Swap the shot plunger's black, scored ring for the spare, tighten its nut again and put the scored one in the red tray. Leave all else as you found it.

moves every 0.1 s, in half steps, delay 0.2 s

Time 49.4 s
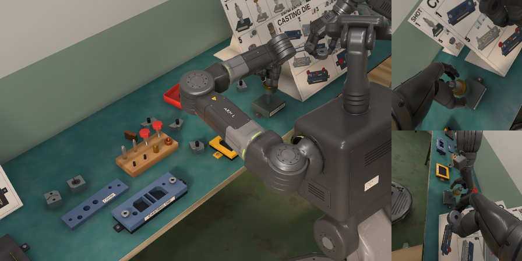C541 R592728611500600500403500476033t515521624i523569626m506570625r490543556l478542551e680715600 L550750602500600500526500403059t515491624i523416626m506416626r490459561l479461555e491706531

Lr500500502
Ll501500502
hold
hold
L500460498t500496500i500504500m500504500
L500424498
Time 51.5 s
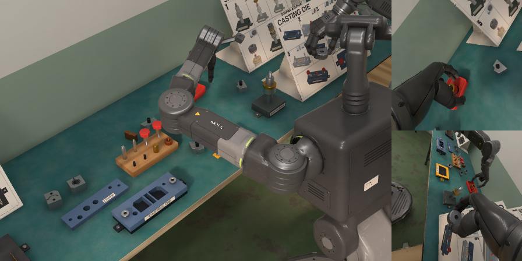C541 R592728611500600500403500476033t515521624i523569626m506570625r490543556l478542551e680715600 L495749616500600499526499403051t515486624i524420625m507420625r490460566l478461560e477711518

L426542518
L457528511
L482510502
L498498499
hold
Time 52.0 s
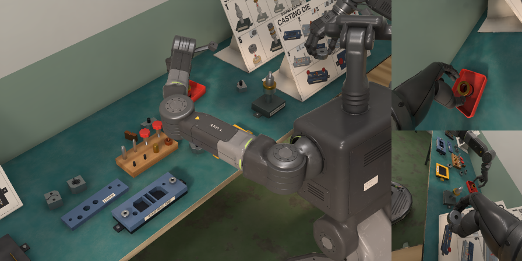C541 R592728611500600500403500476033t515521624i523569626m506570625r490543556l478542551e680715600 L477758622500600500526499403051t515486624i524420625m507420625r490460566l478461560e478717519

hold
hold
L500518498
L500536498
L500544498
L500538498
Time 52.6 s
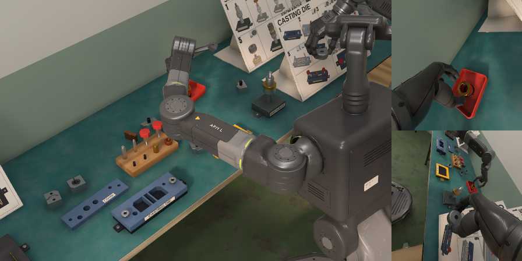C541 R592728611500600500403500476033t515521624i523569626m506570625r490543556l478542551e680715600 L477759622500600500526500403051t515486624i524420625m507420625r490460566l478461560e478718519

L500530498
L499522496
L499510496
hold
hold
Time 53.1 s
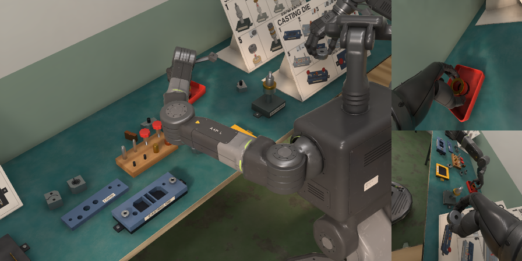C541 R592728611500600500403500476033t515521624i523569626m506570625r490543556l478542551e680715600 L477769622500600500526500403051t515486624i524420625m507420625r490460566l478461560e478722519

Lt500497500i500503500m500503500
Lt500495500i500505500m500505500
Lt500495500
Lt500496500i500505500m500505500
Lt500496500i500505500m500505500
Li500505500m500505500
